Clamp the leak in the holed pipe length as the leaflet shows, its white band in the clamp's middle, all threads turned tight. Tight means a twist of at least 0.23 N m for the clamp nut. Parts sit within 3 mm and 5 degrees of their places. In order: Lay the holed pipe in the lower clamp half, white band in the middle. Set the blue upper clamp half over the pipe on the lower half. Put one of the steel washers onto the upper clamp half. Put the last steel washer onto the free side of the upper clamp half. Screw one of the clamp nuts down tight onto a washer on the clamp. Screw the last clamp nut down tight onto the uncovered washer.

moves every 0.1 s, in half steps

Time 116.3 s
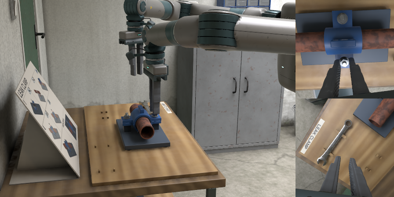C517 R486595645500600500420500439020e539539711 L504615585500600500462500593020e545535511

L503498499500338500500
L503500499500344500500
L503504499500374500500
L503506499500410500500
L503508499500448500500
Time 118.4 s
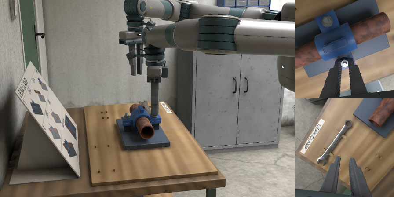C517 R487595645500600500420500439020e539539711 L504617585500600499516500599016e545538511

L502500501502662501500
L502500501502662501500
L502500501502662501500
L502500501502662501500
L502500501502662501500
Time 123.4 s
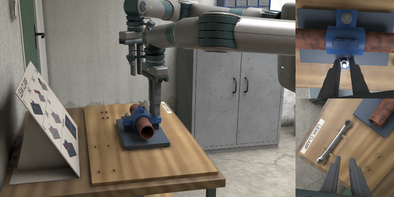C517 R486595645500600500420500439020e539539711 L504617585500600500463500593020e545536511

hold
hold
L503498499500524500480
L503498499500552500500
L502498501502592501500
L502498501502622501500
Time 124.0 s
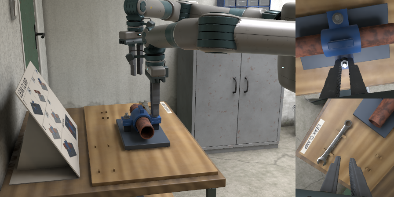C517 R487595645500600500420500439020e539539711 L504617585500600499490501599016e545537511

L503498499502644501500
L503498499502654501500
L503498499502658501500
L502498501502660501500
L502498501502660501500e500508500
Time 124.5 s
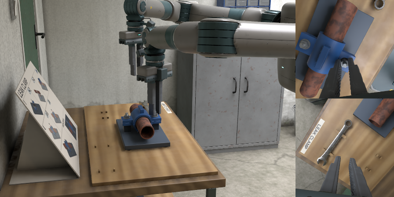C517 R487595645500600500420500439020e539539711 L504617585500600500578500563016e545539510

L502498501500660500500
L502498501500660500500
L502498501500660500500
L502498501502660501500
L503498499502660501500
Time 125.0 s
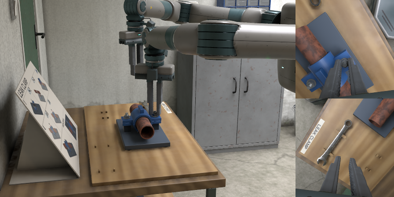C517 R486595645500600500420500439020e539539711 L504617585500600500594500465016e545540510

L503498499502662501500
L503498499500662500500
L503498499500662500500
L503498499500660500500
L503498499500660500500
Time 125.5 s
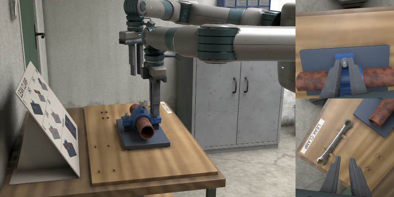C517 R486595645500600500420500439020e539539711 L504617585500600500516500401016e545543510

L503498499500656500500
L503498499500636500500
L503498499502610501500
L503498499502578501500
L503498499502552501500
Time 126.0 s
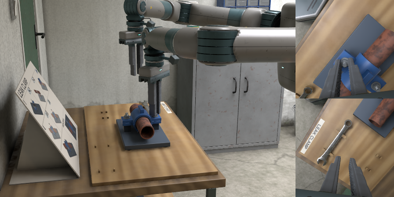C517 R486595645500600500420500439020e539539711 L504617585501600500443500418016e545544510

L503498499499532502500
hold
hold
hold
hold
L502498501500502500510
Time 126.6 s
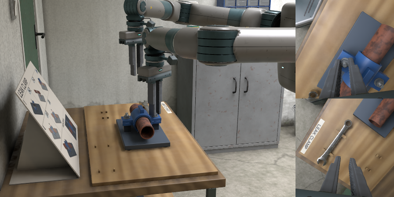C517 R486595645500600500420500439020e539539711 L504617585500600500436500423017e545544510

L502498501500502500504
L503496499
L501480498
L504458495
L513426486
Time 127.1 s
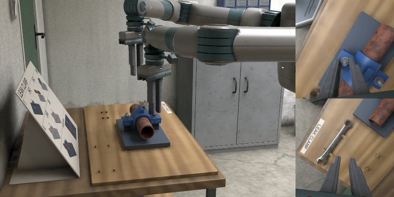C517 R486596645501600500420500439020e539539711 L504616585500600500435500424021e545543510

L526402473
L545392454e516434446
L560396438e522436429
L567412430e528442419
L565430429
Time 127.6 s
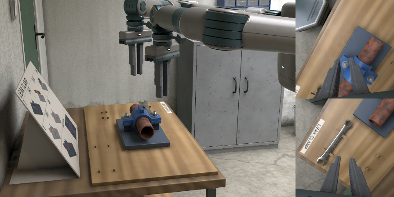C517 R487595645500600500420500439020e539539711 L512597577499600500435499424021e548531500

L556450441
L544464454
L529478472
L516486484
L509494493
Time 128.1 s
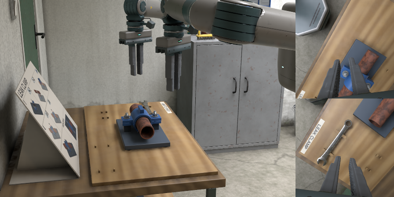C517 R487595645500600500420500439020e539539711 L519591569500600500435500424021e552527490

hold
hold
hold
hold
L503498497
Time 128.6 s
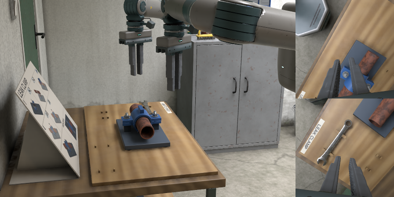C517 R486595645500600500420500439020e539539711 L520590569500600500435500424021e552527490

hold
hold
hold
hold
hold
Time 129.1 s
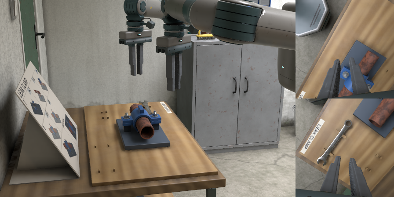C517 R486595645500600500420500439020e539539711 L520590569500600499435500424021e552527490

done
